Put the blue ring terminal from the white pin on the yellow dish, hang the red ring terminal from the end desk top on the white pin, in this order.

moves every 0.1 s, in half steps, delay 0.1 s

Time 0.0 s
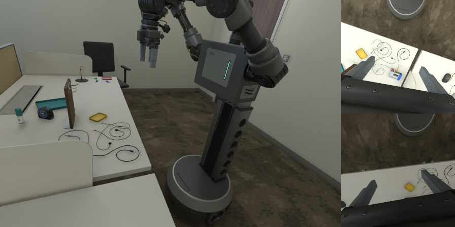C526 R469547519500600500547500412110e497455574 L481535431500600500547500412110e542469415

hold
B500500502
B500500509
B499500519
B499500530
R501498496 L501500496 B499500539
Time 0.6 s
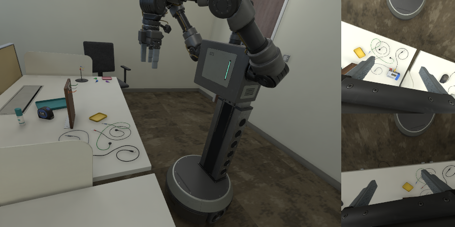C526 R468547514500600500551500414110e494455569 L484535426500600500551500414110e546469413

L503500494 B499500547
B498500555
R500500497 B498500563
B498500569
B497500575
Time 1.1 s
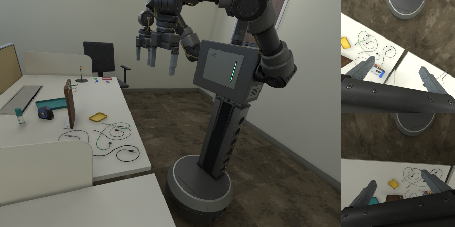C526 R469547487500600500567500426110e483455547 L502535405500600500567500426110e565469404

B497500580
L503498500 B497500583
L503498500 B497500586
B497500587
R503500500 B497500587
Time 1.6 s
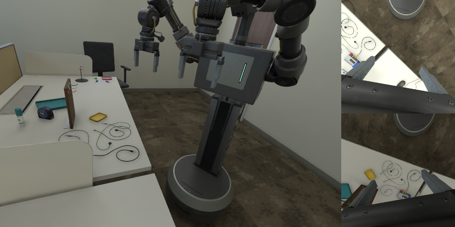C526 R479547450500600500586500449110e475455512 L535535381500600500586500449110e595469399

B497500587
B497500584
B498500581
B498500577
B498500571
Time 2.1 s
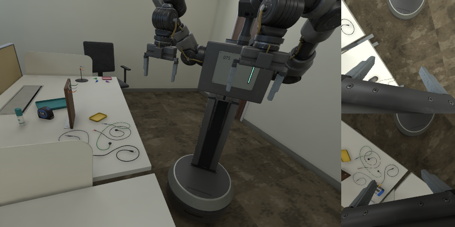C526 R499547418500600500597500476110e477455475 L573535368500600500597500476110e625469403

B498500565
B498500557
R499498501 B498500549
R497500503 L497500503 B498500541
B499500531
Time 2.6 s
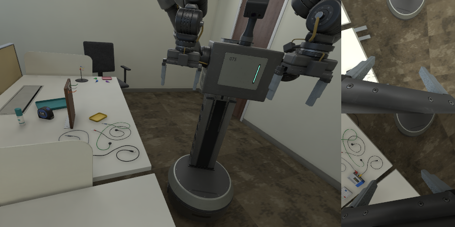C526 R517547401500600500600500495110e485455453 L599535366500600500600500496110e644469410

B499500521
R497500500 L497500500 B500500511
R496500501
hold
hold
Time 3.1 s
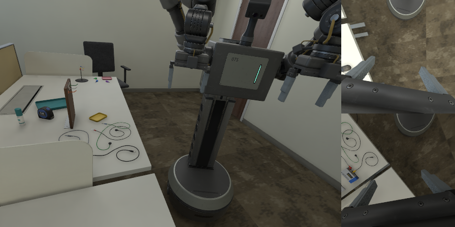C526 R521547398500600500600500499110e487455448 L604535366500600500600500500110e647469412

hold
L500498500
hold
hold
L500500500
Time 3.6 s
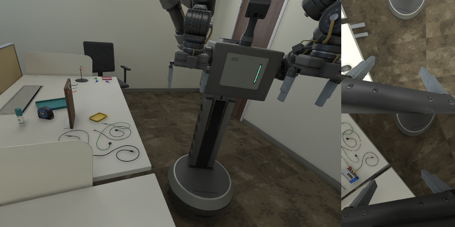C526 R521547398500600500600500499110e487455448 L604535366500600500600500500110e647469412

hold
hold
R482508513500492497493e462524507
R459518527499482493482e424550521
R431532545497472489500e394568545
R413540555496466487471e392574568
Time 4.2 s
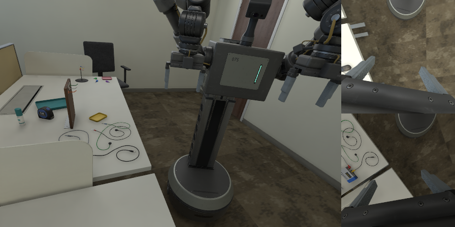C526 R515550402504600499600496509095e475462452 L605535366500600500600500499110e647469412

R406544562494462489500
R409548562493460490488
R410552560490462493500e419588588
R409556559491462494489e434578593
R406558559490462499500e454560595
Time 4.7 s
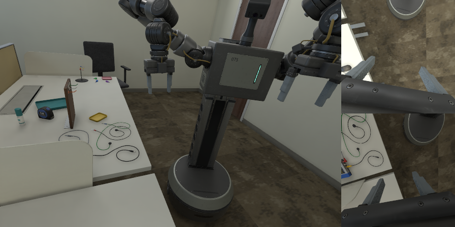C526 R493561416513599495592490539058e454482473 L604535366500600500600500499110e647469412

R406562559492462500490e468546595
R409564559490464502500e477546592
R410566560490464504490e485542586
R410568557492464506500e492528576
R409570559492464509492
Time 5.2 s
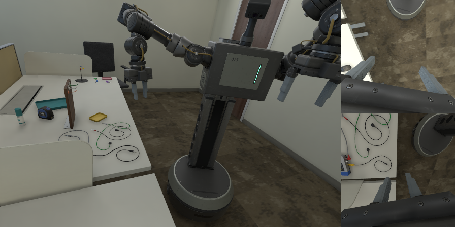C526 R471578430515598492573495568031e448493493 L604535366500600500600500500110e647469412

R409572556494464509500
R410574557494464511500
R411576556497464511500
R413576555497462511500
R414578556499462513500
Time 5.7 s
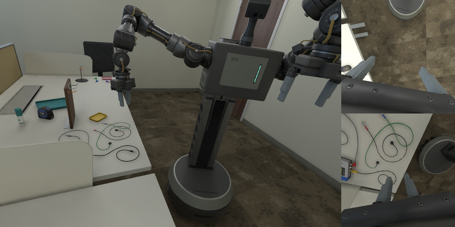C526 R452594442511599492553501585029e449495501 L604535366500600500600500499110e647469412

R416580555499462513500
R417582553502462513500
R418582552504460513500
R421582552506460511500
R426578547506462511500
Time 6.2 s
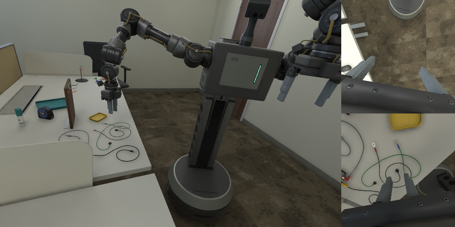C526 R433614454504600496523503597029e447500499 L604535366500600500600500499110e647469412

R438568540506468508500
R454550530504476507500
R475528517503486506500
hold
R500500500
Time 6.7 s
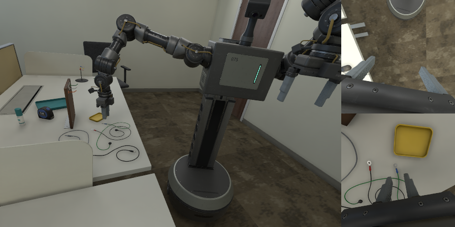C526 R424624460500600500506500600029e445506495 L604535366500600500600500499110e647469412

hold
R500500500
R500512500500500500493
R501532496
R503546494501500499491
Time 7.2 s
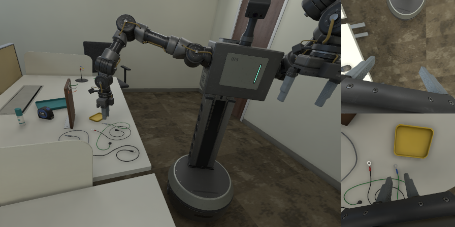C526 R424626460500600500506500600029e444507494 L604535366500600500600500499110e647469412

R503548494
R501538499
R500528500
R501520501
R501514499
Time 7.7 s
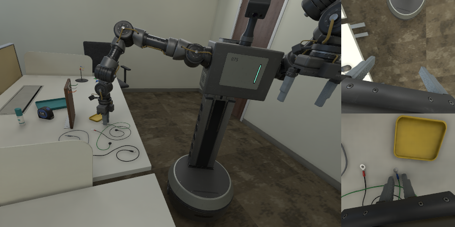C526 R424635460501600500506500600020e443514491 L604535366500600500600500499110e647469412

R500508500
R500504500
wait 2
R500502500
R500498500500500500480
hold
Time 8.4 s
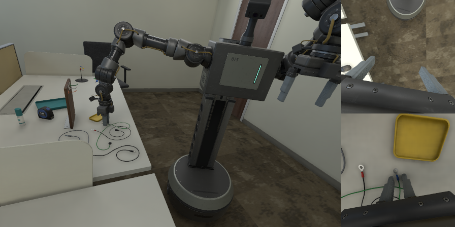C526 R424636460500600500506500600020e443514491 L604535366500600500600500499110e647469412

hold
hold
hold
hold
R500496500
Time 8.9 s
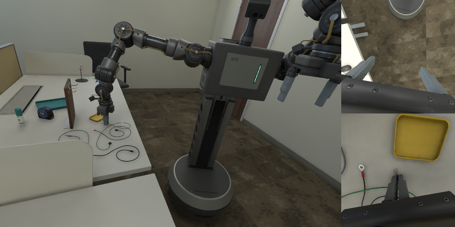C526 R424636460500600500506500600005e443514491 L604535366500600500600500499110e647469412

R500476500
R499452501500502500500
R487436513500512500500
R475436526500522497500
R459446539499534496500
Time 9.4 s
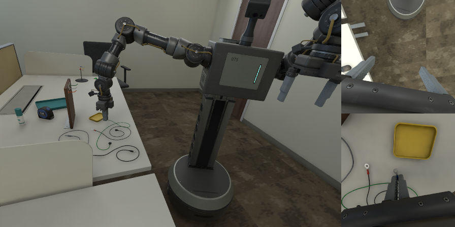C526 R422626462500600500513500599005e444507494 L604535366500600500600500499110e647469412

R450460546499538493500
R445480550499542493500
R448496547497540494500
R457508541499534496500
R468514530500524497500
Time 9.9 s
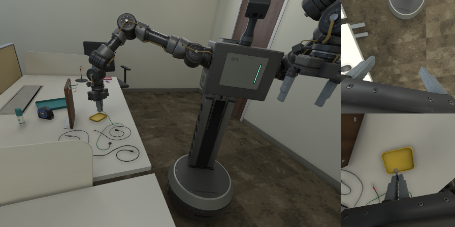C526 R410621472505600498542500591005e445505498 L604535366500600500600500499110e647469412

R483512517500514500500
R493506507
hold
R501498501500500500500
hold
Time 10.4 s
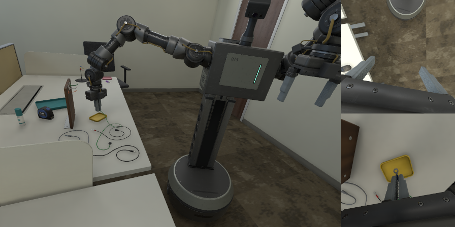C526 R408623474505600497548500588005e445507498 L604535366500600500600500499110e647469412

R501512499501500501500
R503534497503502506500
R503550497504502507500
R503548497504502507500
R501536499503500506500
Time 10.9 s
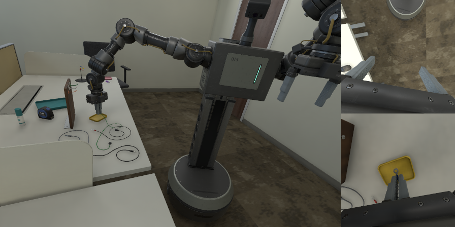C526 R408630474502600499549500587005e444511496 L604535366500600500600500499110e647469412

R501528499
R501520501500500503512
hold
R500504500500500500500
hold
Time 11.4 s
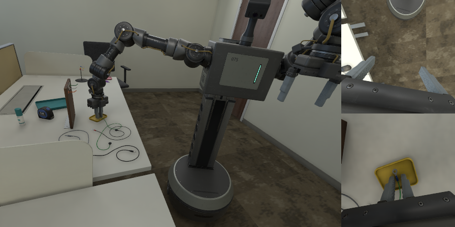C526 R409634474500600500549500587017e443514494 L604535366500600500600500499110e647469412

hold
hold
hold
hold
hold
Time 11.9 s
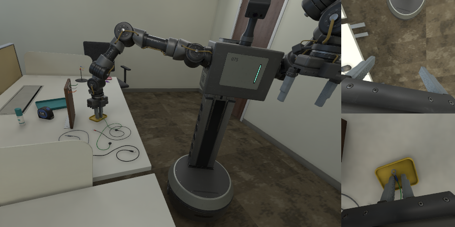C526 R409634474500600500549500587017e443514494 L604535366500600500600500499110e647469412

hold
hold
R501476501
R501454496501500501503
R508448472504496507500
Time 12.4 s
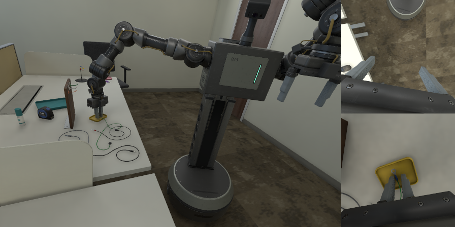C526 R409631474500600500549500587017e444511495 L604535366500600500600500499110e647469412

R518464442507490515507
R526482411510486521500e496512482
R527490395512484525500
R527492389513484527500
R529492396513484527500
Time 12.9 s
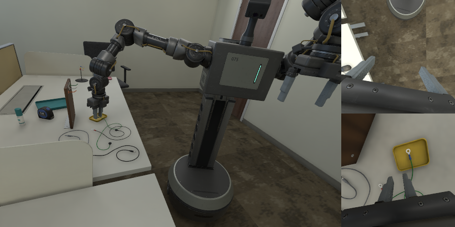C526 R414625455483598507540500592024e443514491 L604535366500600500600500499110e647469412

R525492412509486523500
R519494432506488517500
R510496462503494511500
hold
R500500497
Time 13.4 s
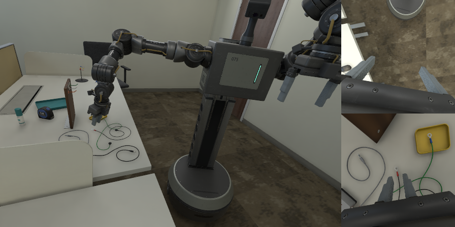C526 R417624441470595510532500595024e442523484 L604535366500600500600500499110e647469412

hold
hold
R497520500501500499497
R494538500501502499496
R492548500
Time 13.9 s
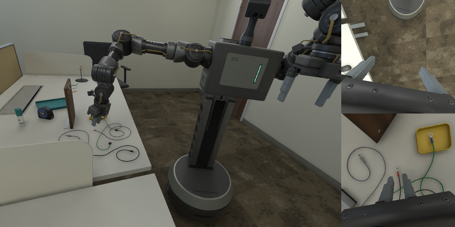C526 R417627441471595511533500594020e442525482 L604535366500600500600500499110e647469412

R490540502
R492532503
R494522503
R496516501
R497512500
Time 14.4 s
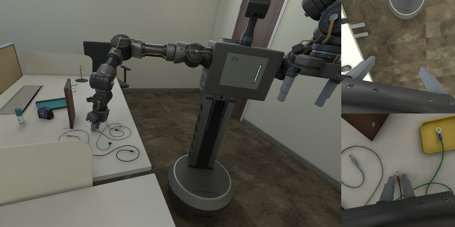C526 R415635441471595511533499594020e442529480 L604535366500600500600500499110e647469412

hold
hold
hold
R500502500
R500500500500500500481
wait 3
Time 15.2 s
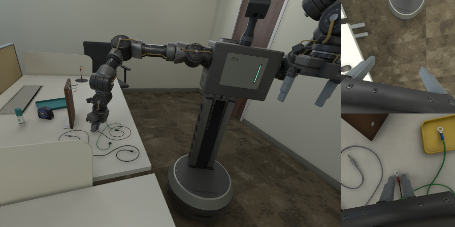C526 R415635441471595510533500594005e442529480 L604535366500600500600500499110e647469412

hold
hold
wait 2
R501496501
R501482504501498504500
R500464508502494510500
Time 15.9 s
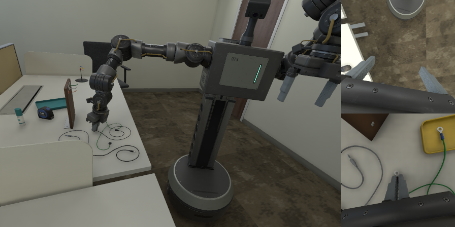C526 R415634441471595511533500594005e442529481 L604535366500600500600500499110e647469412

R492452517506490520500
R483448526509486528500
R479446530510482535500
R476444533509480540500
R476444533506480540500
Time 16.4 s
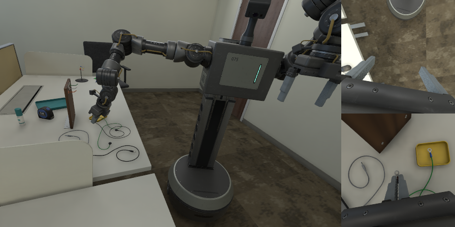C526 R411622447449585511522500598005e442522484 L604535366500600500600500499110e647469412

R476442533506480540500
R478442531506480540500
R478442531503480540500
R478442531502480541500
R478442531500482540500
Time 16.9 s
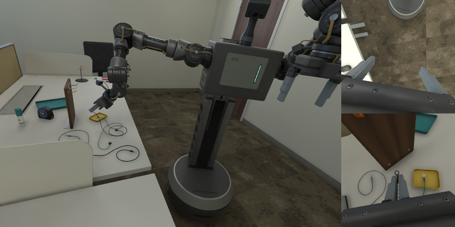C526 R406609454424564503505501600005e443514488 L604535366500600500600500499110e647469412

R480442528500482540500e506478517
R480444528499482538500
R485454521497484531500
R489466517497488523500
R493474513499492516500
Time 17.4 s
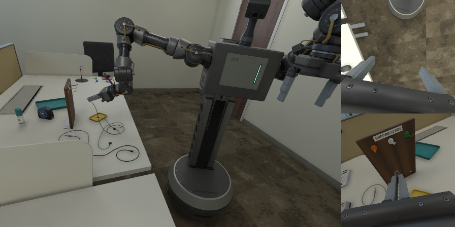C526 R402598460410542492492502600005e444508491 L604535366500600500600500499110e647469412

R494476511497492514500e507458473
R494476509497492514500e511450446
R493476510497492514500e513452418
R494474509497492514500e516466398
R496478507499492513500e517484388
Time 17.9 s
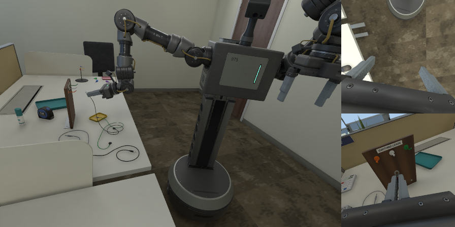C526 R400591463406529485485502599005e446499478 L604535366500600500600500499110e647469412

R497482509499492513500e515500402
R497484509499492513500
R494480511497492514500
R493476513496492516500
R494476511497492514500
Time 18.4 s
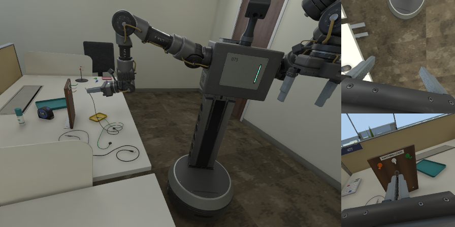C526 R399587465404520479479502598005e449501459 L604535366500600500600500499110e647469412

hold
R500494503499498504500
hold
hold
R486498497504504496500
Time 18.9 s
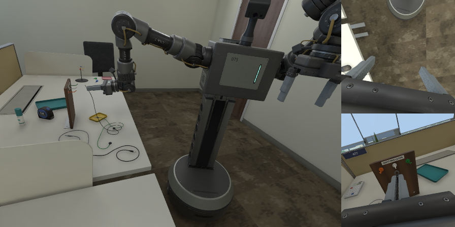C526 R399585465404516477477503597005e449502457 L604535366500600500600500499110e647469412

R474498492508510494500
R465496488510514493500
R466500489508514491500
R472502492507508493500
R479504493506506494500
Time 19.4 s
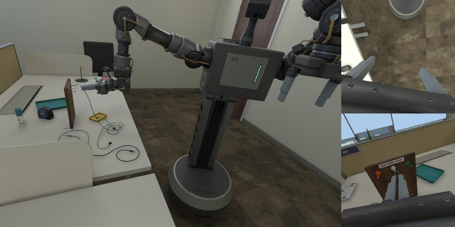C526 R392585463403522486485498599005e448496472 L604535366500600500600500499110e647469412

R484508493
R487508493500502500500
R490508496499500504500
R491510497497500506500
R490510496499500507500
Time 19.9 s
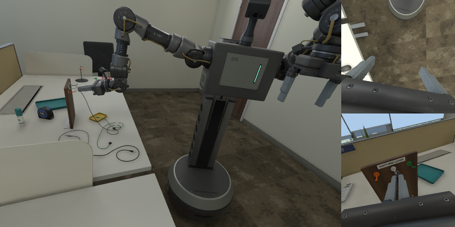C526 R389587462403522488487497599005e447499475 L604535366500600500600500499110e647469412

R490508496499500507500
R489506494499500507500
R489504494499500507500
R487502496499500510500
R487500496
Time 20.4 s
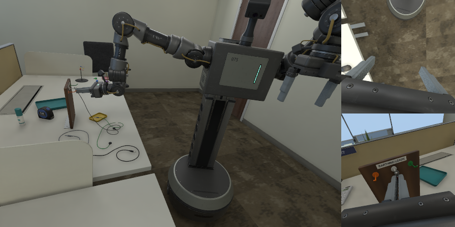C526 R386589461402516488487497599005e445504476 L604535366500600500600500499110e647469412

R491500497499500507500
hold
hold
hold
hold
R501500501500500500517
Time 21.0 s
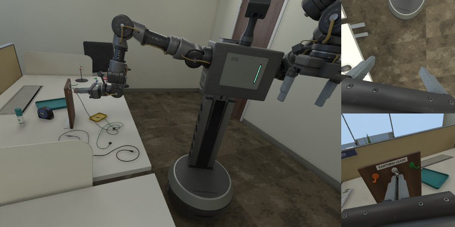C526 R385589460402513488487497599005e445506476 L604535366500600500600500499110e647469412

hold
hold
hold
hold
hold
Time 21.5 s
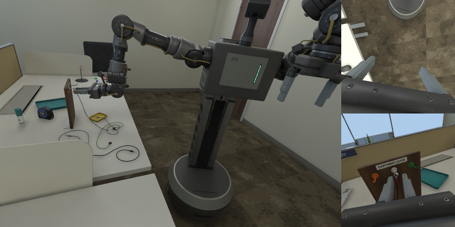C526 R385589461402513488487497599022e445506476 L604535366500600500600500499110e647469412

R511498500500500500504
R528496503
R548492505500500500510
R561490509
R572490512500500500515
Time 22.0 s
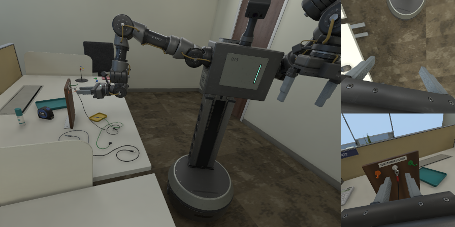C526 R392588461402513488487497599036e444506483 L604535366500600500600500499110e647469412

R581490512
R578490512500500500511
R569490509
R547492507
R524496504
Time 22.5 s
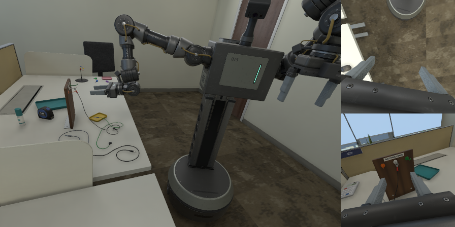C526 R408586463402513488487497599060e444506490 L604535366500600500600500499110e647469412

R507498501
hold
hold
hold
hold
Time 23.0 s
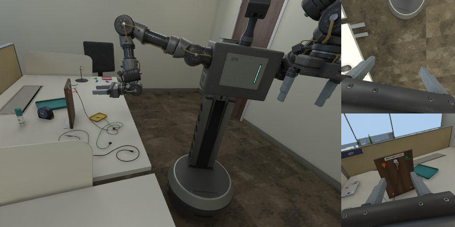C526 R409586464402513488487497599060e444506490 L604535366500600500600500499110e647469412

hold
hold
hold
hold
hold
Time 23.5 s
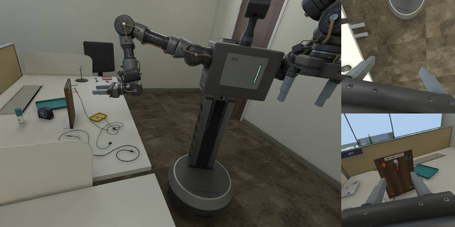C526 R409586464402513488487497599060e444506490 L604535366500600500600500499110e647469412

done
